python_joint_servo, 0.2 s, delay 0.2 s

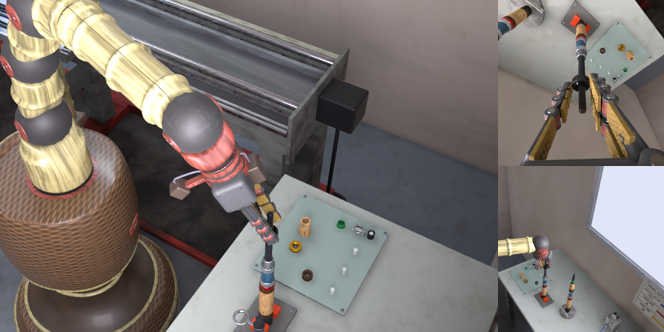R joints 36 14 12 67 20 75 -60, 621 -322 345, 37 13 -92, -35 94 -1, 28. Torso joints 17. Camera 707 -913 1166, -13 65 -75, 98 20 0
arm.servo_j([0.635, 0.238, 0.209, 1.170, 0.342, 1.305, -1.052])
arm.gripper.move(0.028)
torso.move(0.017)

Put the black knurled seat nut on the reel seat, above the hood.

arm.servo_j([0.635, 0.218, 0.242, 1.220, 0.347, 1.245, -1.074])
arm.gripper.move(0.020)
